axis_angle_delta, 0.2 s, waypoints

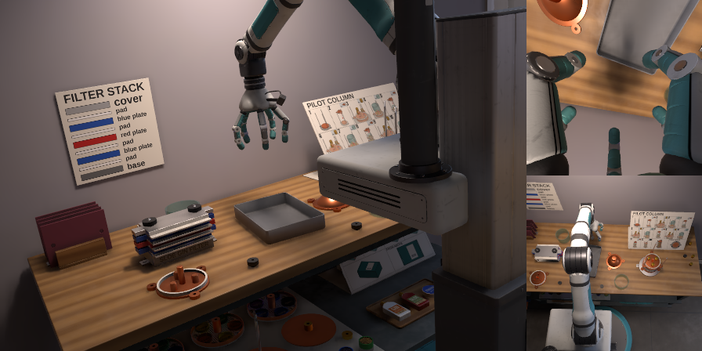R 663 39 210, 0 -1 -100, 66 75 -1, 114, tips 0 -65 147, 62 -20 146, 38 52 147, -38 52 147, -62 -20 147. Base. Camera -559 731 515, 84 -47 -28, -51 -85 -12

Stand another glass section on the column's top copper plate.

position: 3.1 11.0 -4.0; rotation: 0.99 0.02 -0.15 0.6; gripper: 11.4; thumb: 0.0 0.0 0.0; index: 0.0 0.0 0.0; middle: 0.0 0.0 0.0; ring: 0.0 0.0 0.0; little: 0.0 0.0 0.0
base: 0.0 -0.1 0.0
